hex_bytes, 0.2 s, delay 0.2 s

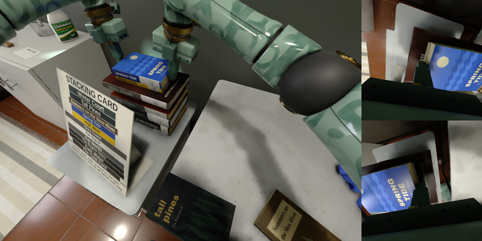R -24 271 391, -13 99 8, 89 15 -42, 0. L -203 272 471, 14 99 -6, 90 -15 -41, 0. Base. Head 9 52. Camera 1187, 0 78 62, 100 0 0

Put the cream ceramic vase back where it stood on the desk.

7FF85D7F3800800800FFF7FE7AC7F3800800800FFF800800800800800
